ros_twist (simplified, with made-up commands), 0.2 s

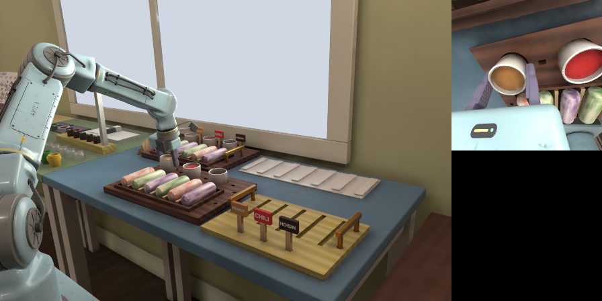R 633 228 49, 19 4 -98, 4 -100 -4, 54. Base. Camera -89 -628 415, 72 63 -29, 65 -76 -5

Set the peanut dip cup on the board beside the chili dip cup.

twist: {linear: {x: 0.006, y: -0.004, z: -0.013}, angular: {x: -0.03, y: -0.04, z: 0.00}}
gripper: {position: 0.051}
cmd_vel: {linear: {x: 0.000, y: 0.000}, angular: {z: 0.00}}
